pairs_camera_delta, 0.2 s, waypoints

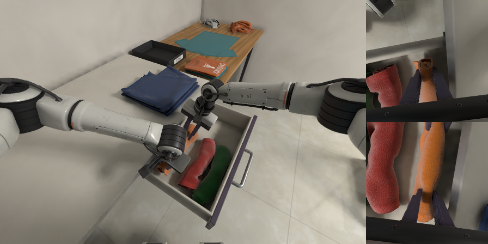R 17 57 656, -30 61 73, -81 -57 13, 26. L -69 160 565, -17 46 87, -81 -57 14, 27. Base. Head 0 49. Camera 1282, 0 -66 -75

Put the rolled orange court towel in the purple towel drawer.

R: position x=+0 y=-2 z=+1 rotation rx=+1.5 ry=-2.6 rz=+1.6 grip=-1 | L: position x=+0 y=-1 z=+2 rotation rx=+0.5 ry=-3.0 rz=+1.9 grip=-1 | base forward=+0 left=+0 turn_left=+0.0
